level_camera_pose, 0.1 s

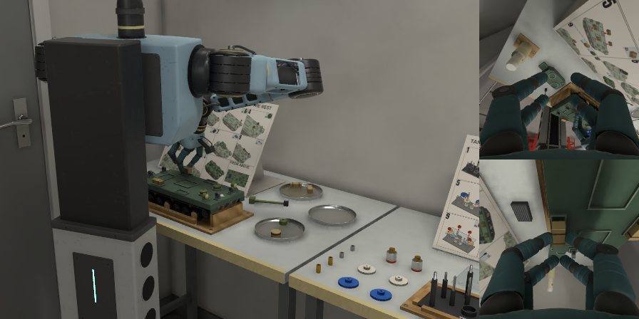R -172 560 1722, -33 90 29, -66 0 -75, 12, tips 18 -14 130, 19 14 131, -19 8 128, -19 -8 128. L -270 468 1962, 1 97 -24, 100 0 2, 30, tips 19 23 131, 19 -23 131, -19 -23 131, -19 23 131. Base. Camera 1449, 0 30 95, 100 0 0
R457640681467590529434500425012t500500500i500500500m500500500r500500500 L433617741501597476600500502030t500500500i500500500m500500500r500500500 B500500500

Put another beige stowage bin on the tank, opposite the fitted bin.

R457641680467590529434500425000t500505498i500493497m500499500 L432617741501597476600500502029t500499500
